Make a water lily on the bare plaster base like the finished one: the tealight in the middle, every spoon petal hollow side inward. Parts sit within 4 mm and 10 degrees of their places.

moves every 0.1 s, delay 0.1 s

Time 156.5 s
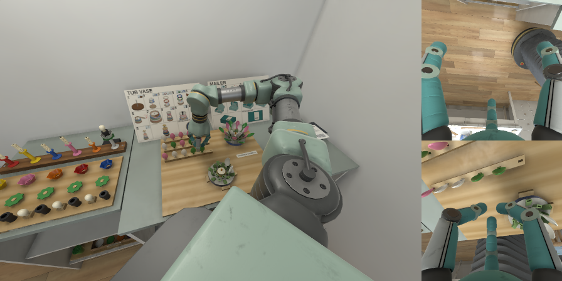C545 R485622357493600498581505442019t500482647i515508647m485508647e563556355 L347571242500600500563500578142t500582647i571459647m429459647e379527180 E449545

R456513510503553497500
R466513508503543498500
R476515505502530499500
R485515504502517500500
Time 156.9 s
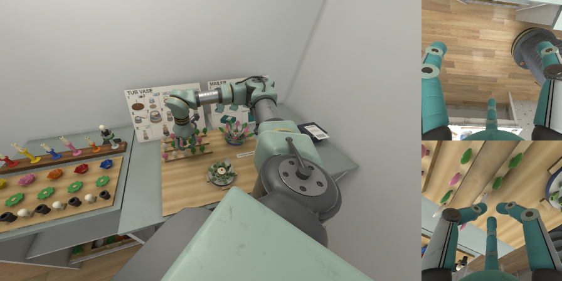C545 R471627360498600504537504407019t500482647i515508647m485508647e544558359 L347571242500600500563500578142t500582647i571459647m429459647e379527180 E449545

R492511502
hold
hold
R500499499500500500500
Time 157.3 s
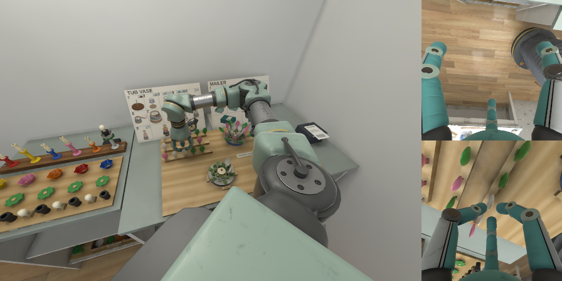C545 R468630361499600505527505404019t500482647i515508647m485508647e539561360 L347571242500600500563500578142t500582647i571459647m429459647e379527180 E449545

hold
hold
R501505500
R501512500
R501519500
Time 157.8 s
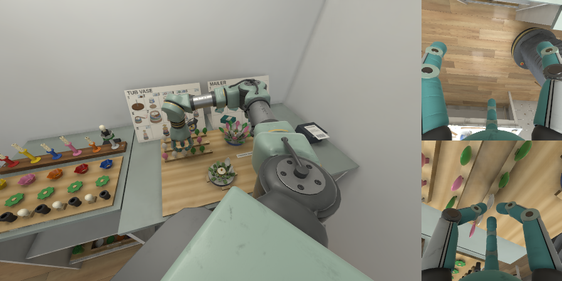C545 R468631361499600505527505404019t500482647i515508647m485508647e539561360 L347571242500600500563500578142t500582647i571459647m429459647e379527180 E449545

R500520500t500505500i496498500m504498500
R500516500t500506500m505497500
R501511500t500506500i496498500
R501505500t500506500i495497500m505497500
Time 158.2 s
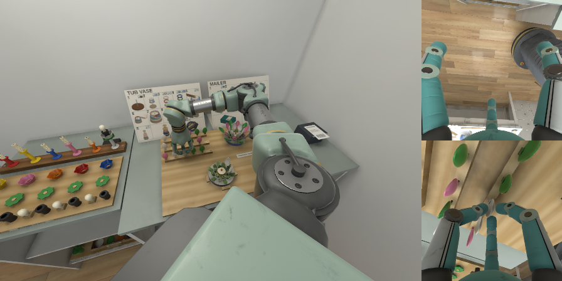C545 R468637361499600505527505404013t500486647i513507647m487507647e538564359 L347571242500600500563500578142t500582647i571459647m429459647e379527180 E449545

Rt500506500m505497500
Rt500503498i497498498m503498498
R501500499t500507495i492495494m509494493
Rt500512492i486491490m515491489
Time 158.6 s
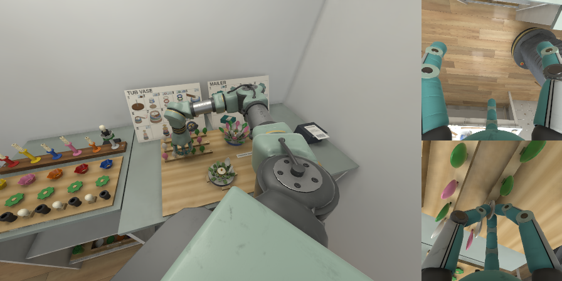C545 R468638362499600505527505404007t500489648i510507648m490506648e538565360 L347571242500600500563500578142t500582647i571459647m429459647e379527180 E449545

R501498499t500514492i486490490m516490489
R501491499i488491492m514491491
R501484498e499490501
R502479498500498501500t500513493i490490493m512490492
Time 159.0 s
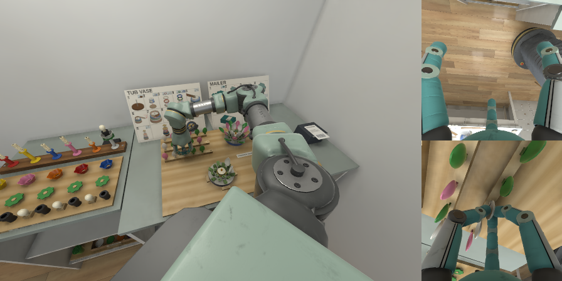C545 R468638362499600505527505404003t500490646i507506645m493505645e538565359 L347571242500600500563500578142t500582647i571459647m429459647e379527180 E449545

R504478497500494500500
R507482496499484499500
R510486496498473499500
R514490495496461499500
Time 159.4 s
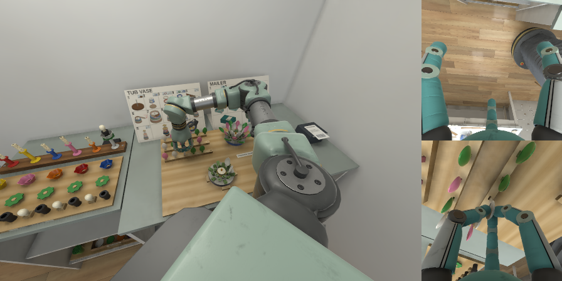C545 R469632361498600505533505406003t500490646i507506645m493505645e540561360 L347570242500600500563500578142t500582647i571459647m429459647e379527180 E449545

R518491495495451499500i490490493m511489492
R523492493495444499500
R526491492495440500500
R530491491495438501500
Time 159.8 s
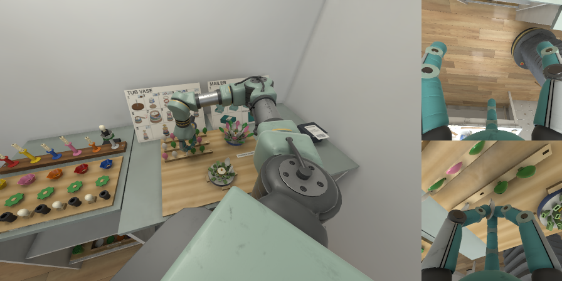C545 R474629360499600500573501432003t500490646i507506645m493505646e545558359 L347570242500600500563500578142t500582647i571459647m429459647e379527180 E449545

R532491491495437503500i491489493m511488491
R535492490494437504500
R536492489494437505500
R537492489494437506500
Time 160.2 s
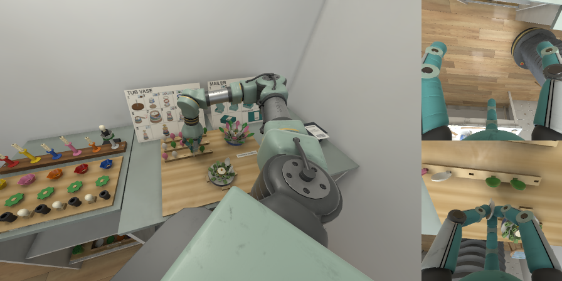C545 R483627357499600493600501493003t500489646i507505645m493505646e554556358 L347570242500600500563500578142t500582647i571459647m429459647e379527180 E449545

R537493489494437507500
R536493489494437508500
R535494490494438509500
R533495490494438510500i492489494m510488492
